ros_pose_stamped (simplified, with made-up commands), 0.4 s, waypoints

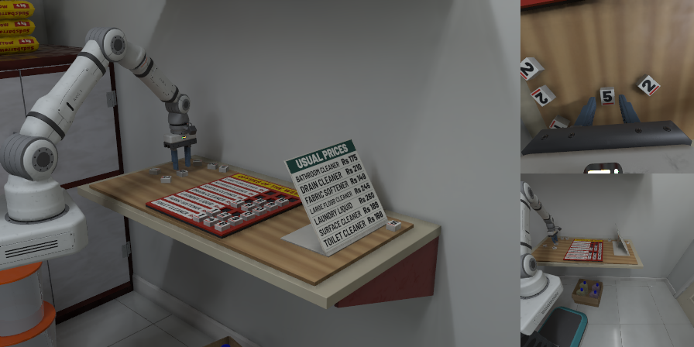R 594 271 913, 1 0 -100, -97 -23 -1, 42. Base. Camera -110 -1522 1501, 47 82 -31, 86 -50 -1
pose: {position: {x: 0.5942, y: 0.2706, z: 0.9128}, orientation: {x: -0.784, y: 0.620, z: -0.003, w: 0.001}}
gripper: {position: 0.0418}
base: {forward: 0.0000, left: 0.0000, turn_left: 0.000}

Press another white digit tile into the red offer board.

pose: {position: {x: 0.5934, y: 0.2702, z: 0.9053}, orientation: {x: -0.784, y: 0.620, z: -0.003, w: 0.002}}
base: {forward: -0.0005, left: 0.0000, turn_left: 0.000}
